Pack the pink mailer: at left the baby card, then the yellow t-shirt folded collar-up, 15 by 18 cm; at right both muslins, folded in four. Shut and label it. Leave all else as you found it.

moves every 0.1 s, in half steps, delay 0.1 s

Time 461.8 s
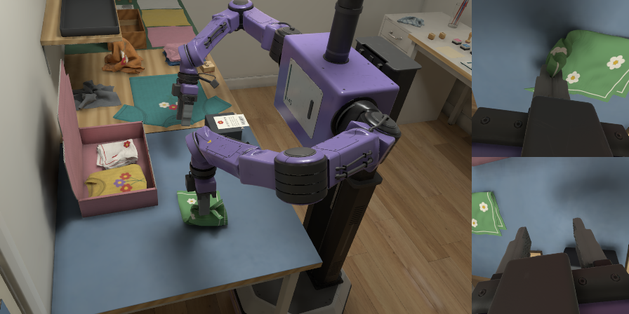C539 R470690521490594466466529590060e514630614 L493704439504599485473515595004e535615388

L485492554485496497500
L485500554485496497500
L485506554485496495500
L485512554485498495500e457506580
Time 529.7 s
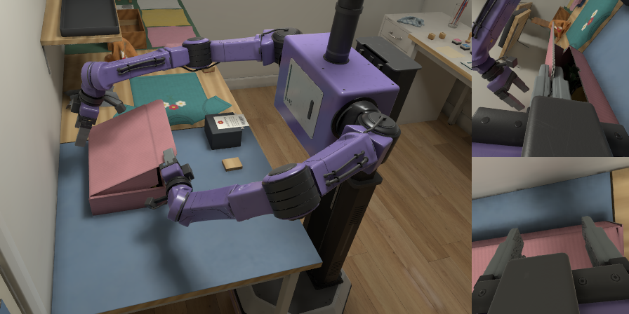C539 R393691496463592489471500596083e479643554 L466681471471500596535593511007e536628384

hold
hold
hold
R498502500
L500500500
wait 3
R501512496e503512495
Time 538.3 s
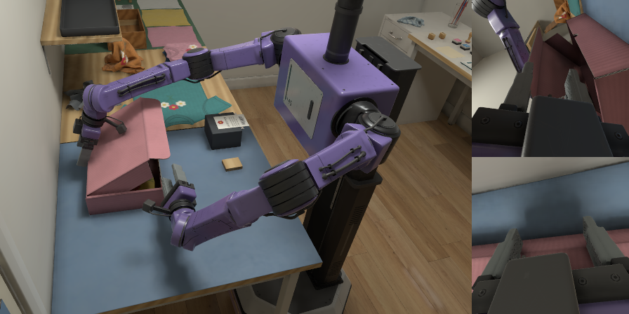C539 R393707492463592489471500596086e481649547 L469691460470500595449585484046e535627386

hold
L502498502501500496500
L504496501500498492497e503498495
L506494501501496484500
L510492500499494476500
L515490501501494467500
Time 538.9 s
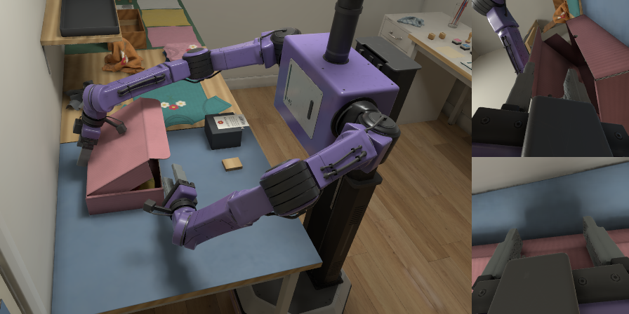C539 R393707492463592489471500596086e481649547 L469690460469501595455588484043e536624385

L516488501501492463496
L516488501502490459500
L516486501503488456500
L517484503503488456500
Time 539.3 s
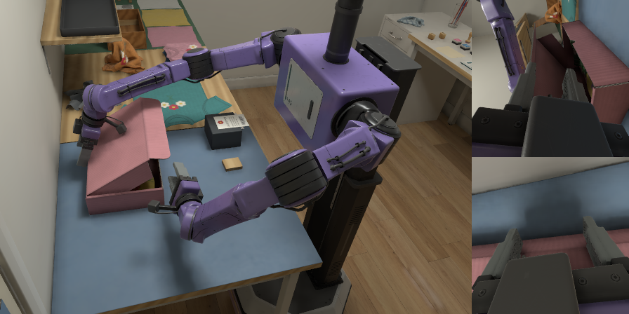C539 R393707492463592489471500596086e481649547 L472688460465509593477596483039e538616384

L517486503504488458495
L517486503506488462500
L515488503507486464500
L513488503508486468500
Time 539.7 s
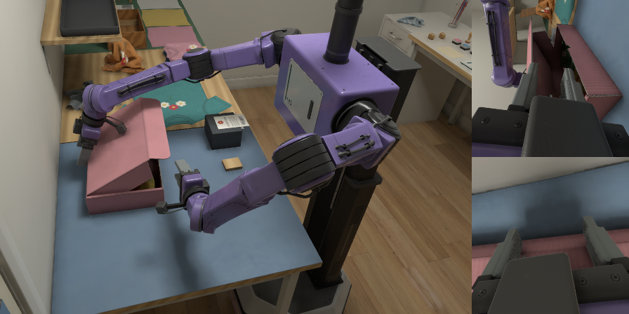C539 R393707492463592489471500596086e481649547 L475685460461515591504599485034e540608385

L509488506508484470497e512476500
L508490509507484472500e514478497
L508490509506482470500
L508490511507482472500
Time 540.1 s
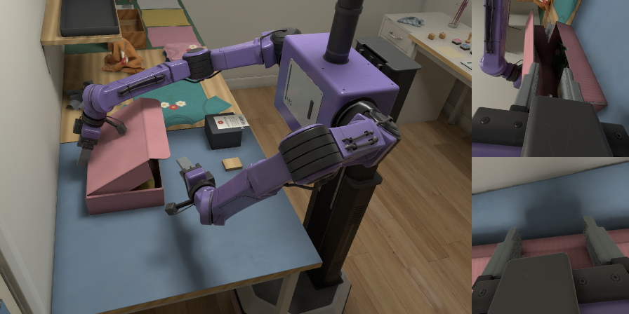C539 R393707492463592489471500596086e481649547 L477683461455520587524597491031e542604385

L508490511506482470497
L507490513507480472500
L505490515507480472500
L506492517507478472500
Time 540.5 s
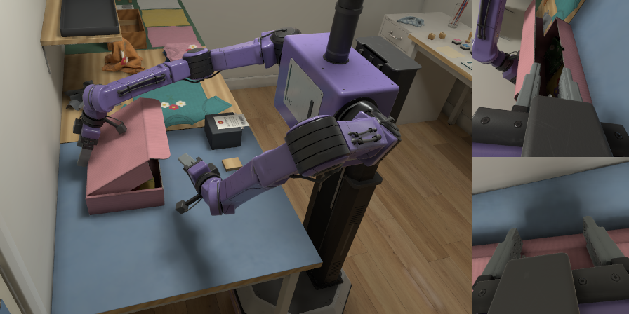C539 R393707492463592489471500596086e481649547 L478682463449525582542591498028e544599386

L504492518507478472496
L504492518507478472500
L502492518507480472500
L502494518507480472500
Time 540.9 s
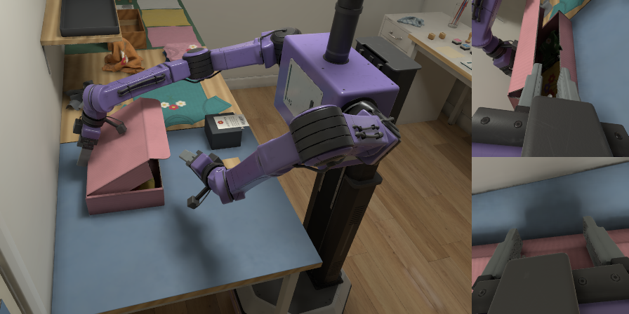C539 R393707492463592489471500596086e481649547 L479680466443531576556582509024e545595389

L502494518507480474500
L502496512505486483500
L501498506502492491500
hold
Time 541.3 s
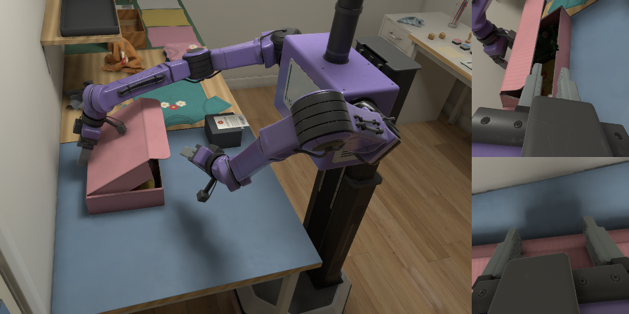C539 R393707492463592489471500596086e481649547 L479679469440537571566573518024e545591392

hold
hold
L499496506502492491496
L498494513507484482494
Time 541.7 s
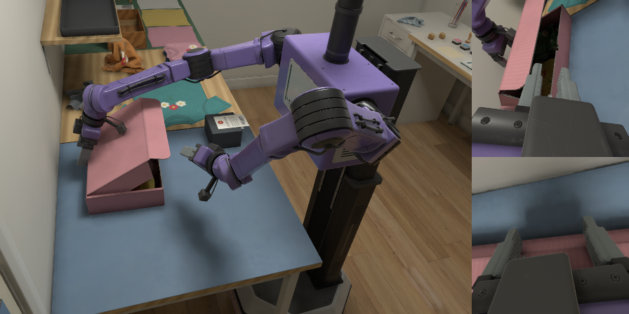C539 R393707492463592489471500596086e481649547 L479679469439538570567572519020e544591393

L498492519509480476500
L498494519511478475496
L496494519512476477500
L496494521512476477496
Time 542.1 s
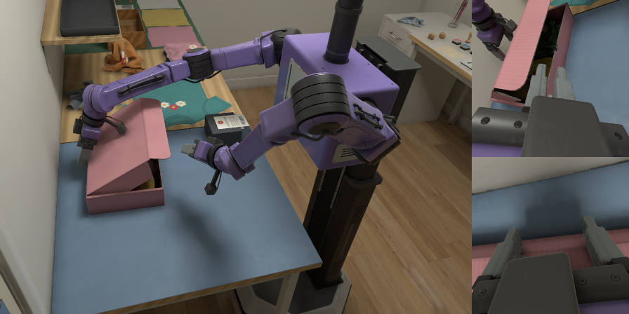C539 R393707492463592489471500596086e481649547 L479678472436543564573559533014e544586399

L495492524512474479500
L493492526512474479500
L491492528512472481500
L491492528514472481497
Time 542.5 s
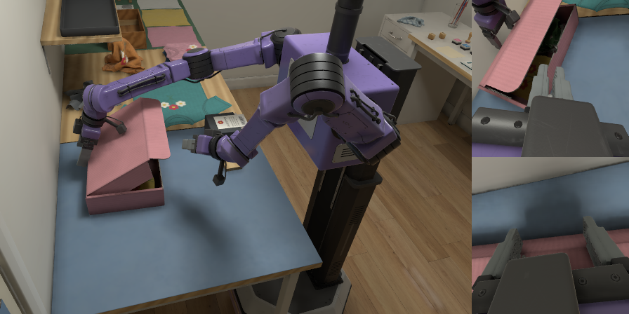C539 R393707492463592489471500596086e481649547 L477677477432547557574546549010e542581408

L492494530515472483500
L490494531515472483495
R500500500 L490496531513472483500
L490494531513474485500e495490546
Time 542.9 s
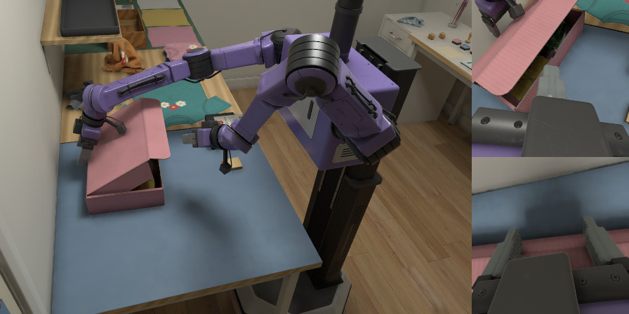C539 R393707492463592489471500596086e481649547 L476676482428550549568533566000e542578418

L493496524510482490500e491508504
L496498511e486526460
Le484542432
Le485548426
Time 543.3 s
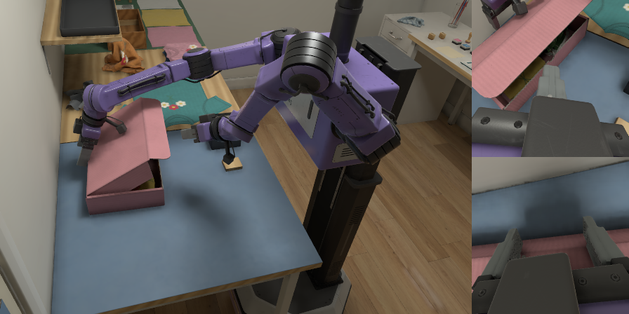C539 R393707492463592489471500596086e481649547 L475675485427551545564527572000e540581415

L498500502502496500500e486546442
L495500517507488494500e484528481
L490500531512480489500e480512520
L482498542516474489500e477504546
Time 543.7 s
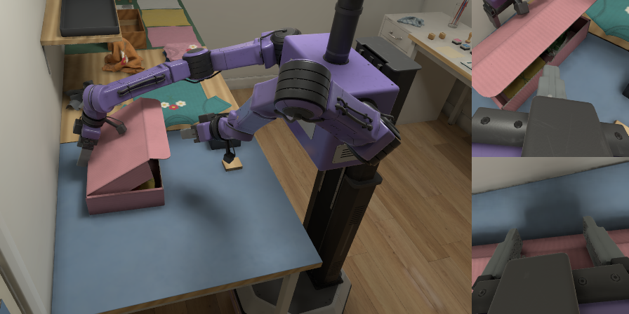C539 R393707492463592489471500596086e481649547 L474675488426552542560523577000e536587410

L477500550518470488500e473506559
L473502557518468488500e470512565
L469504559518466488500
L469504559518468490500
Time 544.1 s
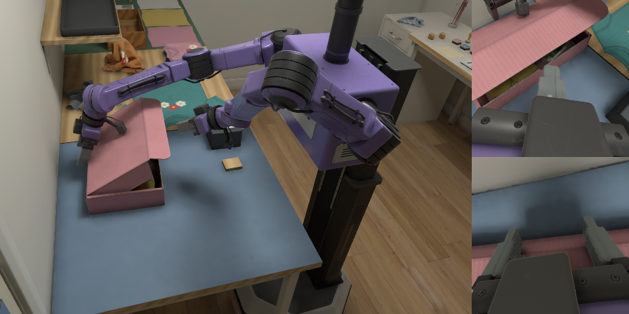C539 R393707492463592489471500596086e481649547 L469676497422553533545510589000e531589421

L472504553517472492500
L478502541513478495500
L485502526507484496500
L493500514504492499500
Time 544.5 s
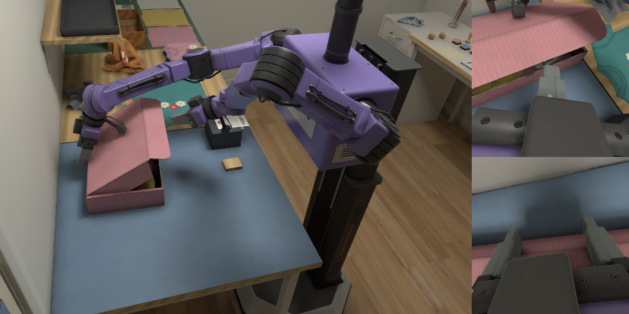C539 R393707492463592489471500596086e481649547 L465676505420554526531500595000e528592430

hold
hold
hold
L496502499
L489504498
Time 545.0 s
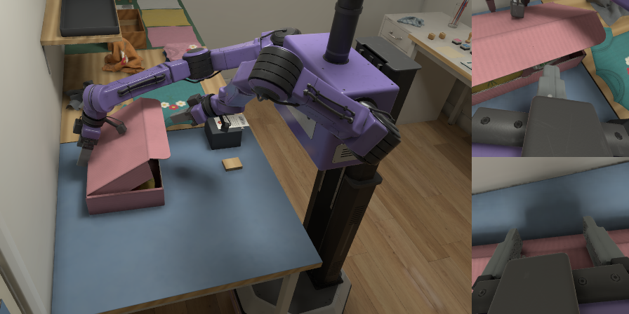C539 R393707492463592489471500596086e481649547 L464676506420554525530500596000e528592431

L481506496
L476508495
L476510495
L479514496
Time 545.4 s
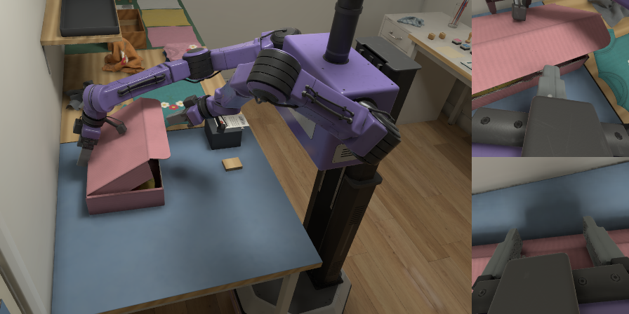C539 R393707492463592489471500596086e481649547 L460678505420554525530500595000e527594431

L485516497
L489516498
L494518499
L493522497
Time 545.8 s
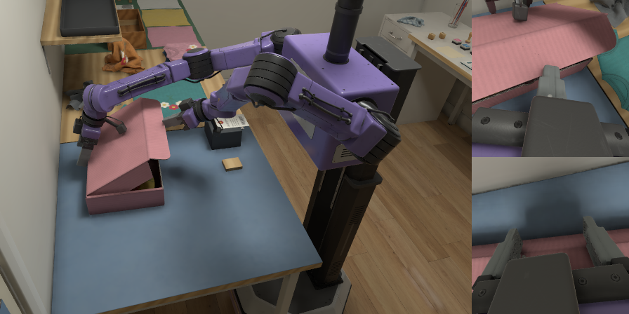C539 R393707492463592489471500596086e481649547 L458681505420554525530500595000e525596431

L493524497
L493526497
L493526497
L491528496
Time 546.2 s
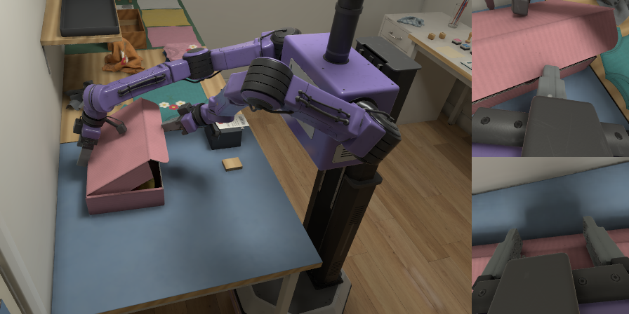C539 R393707492463592489471500596086e481649548 L457685505420554525530500595000e524600432

L487528495
L485530495
L485530495
L485530495
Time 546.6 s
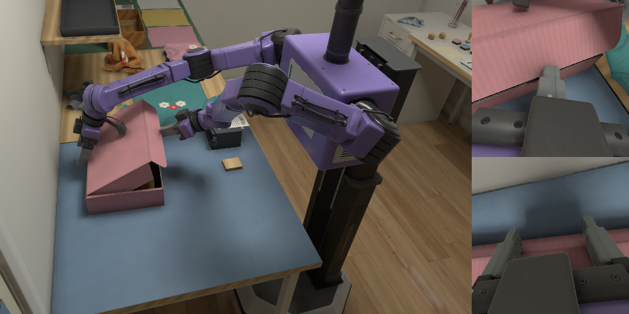C539 R393707492463592489471500596086e481649548 L455690504420554525530500595000e522603433

L485524495
L487520495e493520495
hold
hold
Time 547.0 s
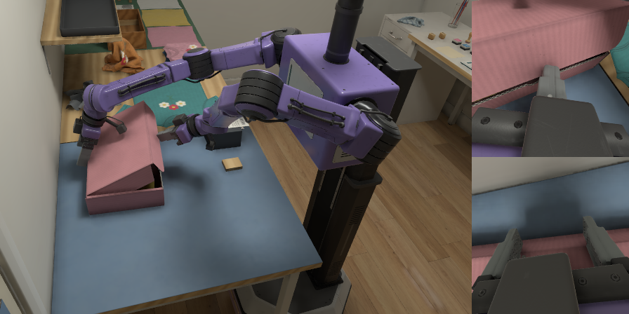C539 R393707492463592489471500596086e481649548 L454694503420554526530500595000e521607432

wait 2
L493502497500498498500
L491506496499498496500
L487508495499500494500
L484512493496500493500
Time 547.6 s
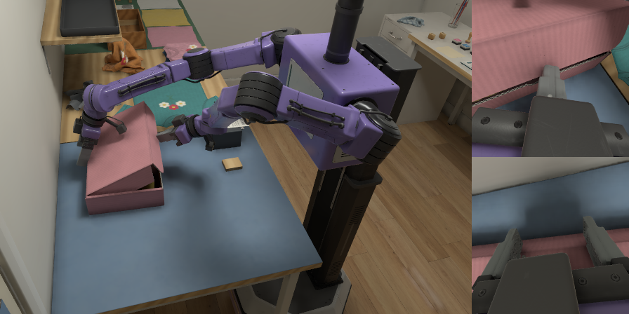C539 R393707492463592489472500596086e481649547 L453694503420555525530499595000e521607432

L482510493496500491500
L482510493496498489500
L482508493496498489500
L484508493496498489500
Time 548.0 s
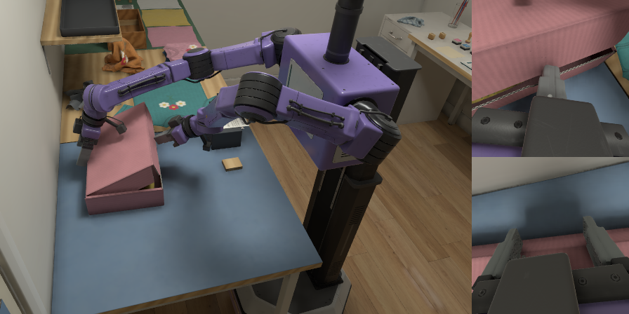C539 R393707492463592489472500596086e481649547 L451696503424560524530500595000e521607433

L487506495498500490500
L489504496498500492500
hold
L493502497
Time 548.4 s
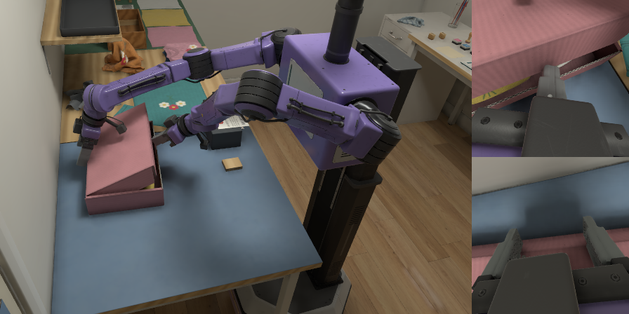C539 R393707492463592489472500596086e481649547 L450697502427564524530499595000e521607434

hold
hold
L495504497499498496500
L495508497499498494500
L495514497496498493500e496510503
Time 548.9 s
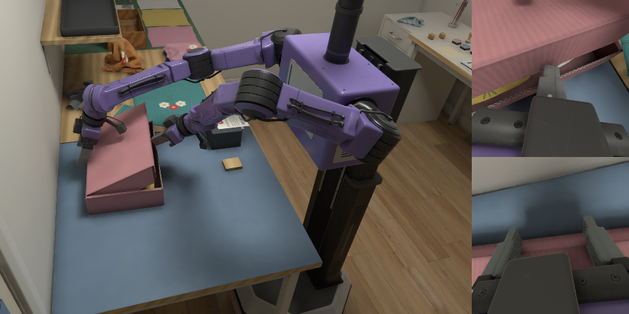C539 R393707492463592489472500596086e481649547 L449697502428566523530499595000e521606434

L498516498496500491500e496512499
L498516498496500489500e495514497
L498514498498500488500e496512499
L498514498498500490500e496510503
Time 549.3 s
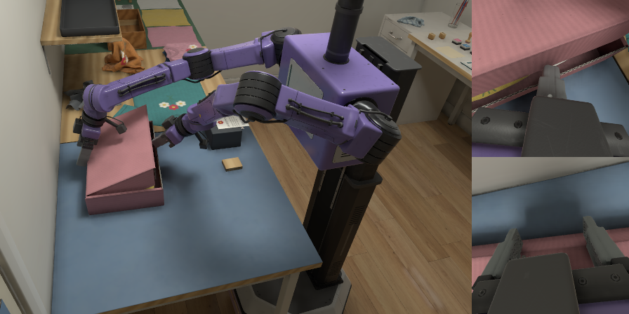C539 R393707492463592489472500596086e481649547 L450700502432570522530500595000e520608434

L498514500498498490500e499506504
L500512500496498491500e497508507
L500510500496500491500e496512499
L500510500496500491500e495516495
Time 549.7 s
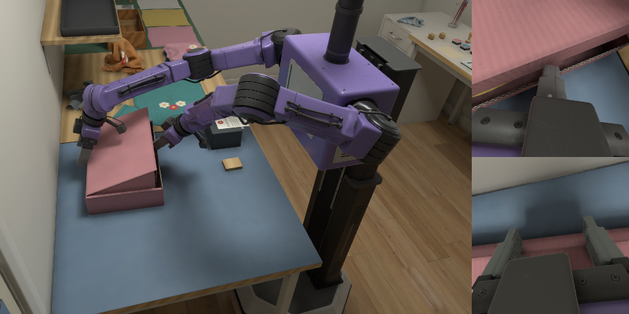C539 R393707492463592489472500596086e481649547 L450702502436574520530500596000e520610434

L500510500498500492500e496514493
L500510500498500492500e498510498
L500508500499500494500e498508500
L500506500
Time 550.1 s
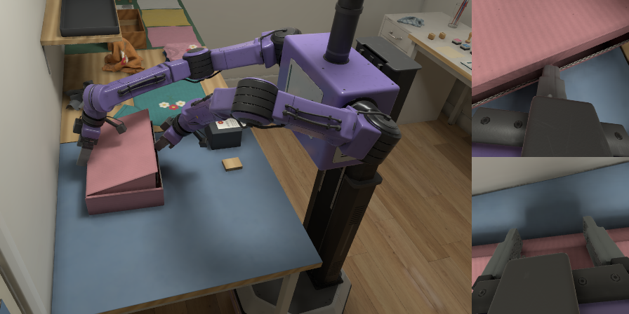C539 R393707492463592489472500596086e481649547 L451703503440578519530499595000e519611434

L500506500498500498500
L498504500500500498500
hold
hold
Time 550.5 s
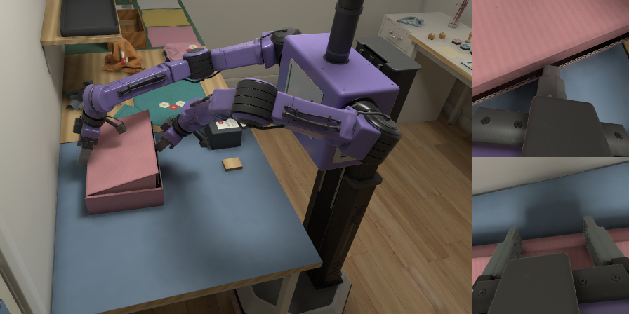C539 R393707492463592489472500596086e481649548 L452704503441579519530500595000e519612434

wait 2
L496502499
L498502500498500498500
L498504500
L498506500
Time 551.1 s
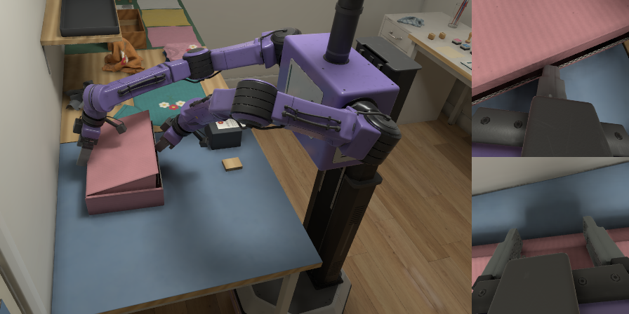C539 R393707492463592489472500596086e481649547 L452704503442579518530500595000e519612434

L498508500500500498500
L500508500
hold
hold
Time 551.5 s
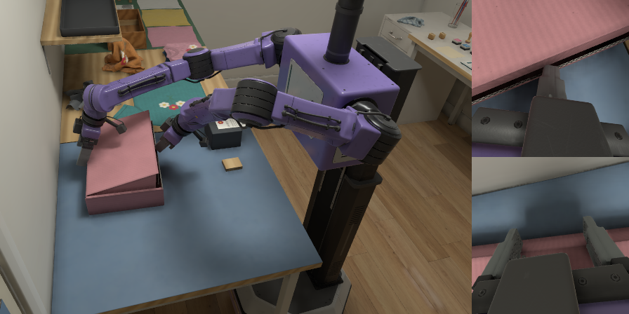C539 R393707492462592489472500596086e481649547 L452704503442580518530500595000e519612435

hold
L498504500
L500502500
L500500500
L500498502
L502498502
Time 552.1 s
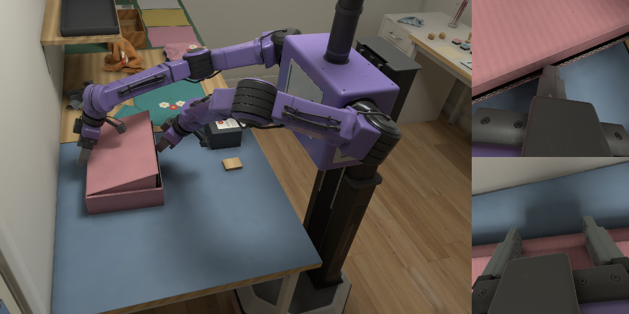C539 R393707492463592489472500596086e481649548 L452705503443580518530500595000e519612434

L502496502
L507498503
L509498502
L511498504
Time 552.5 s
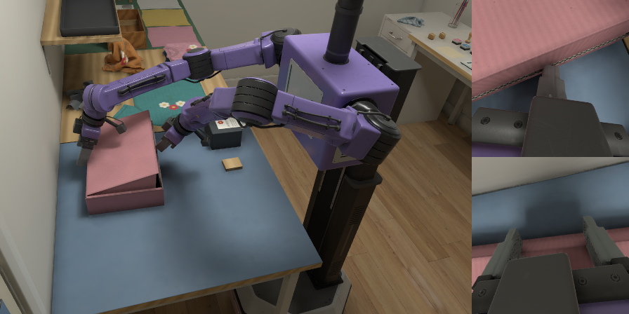C539 R393707492463592489472500596086e481649548 L453704503443580518530500595000e519611435

L511496504500500498500
L511486504499500496500
L509476504499500494500
L509472502499500494500
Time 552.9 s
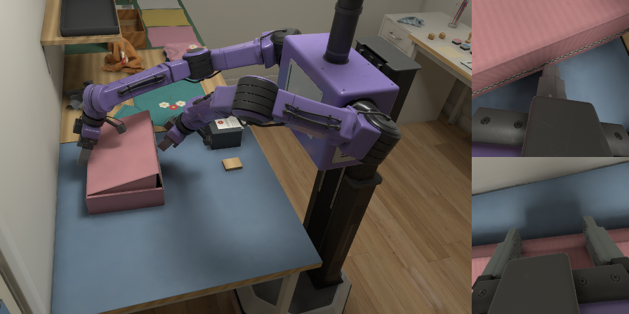C539 R393707492463592488471500596086e481649548 L455703504444581518530500595000e520609434

L507474503
L504484501499500496500
hold
hold
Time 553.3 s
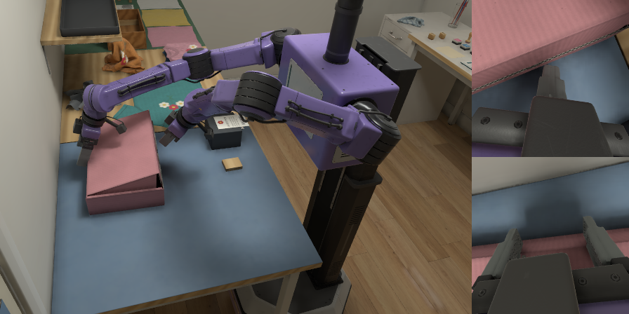C539 R393707492463592489471500596086e481649548 L456699504446582517530500595000e521607434

hold
R500492502 L502494500
R500480502 L504486497
R501464504 L505474495500500498500
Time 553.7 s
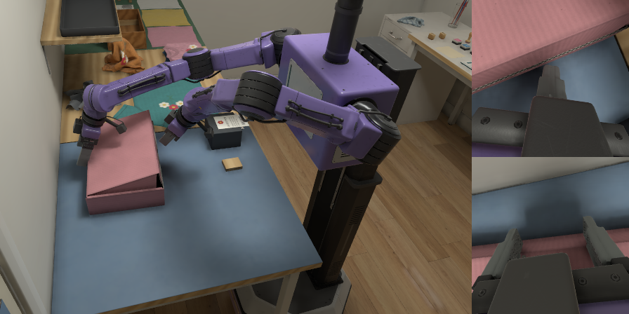C539 R393706492463592489471500596086e481649548 L456698504446583517530499595000e521606434

R502454508 L507468494499500496500
R502448510 L505464493497500495500
R502446518500500500497 L503466493
R502444528 L498466492499498494500
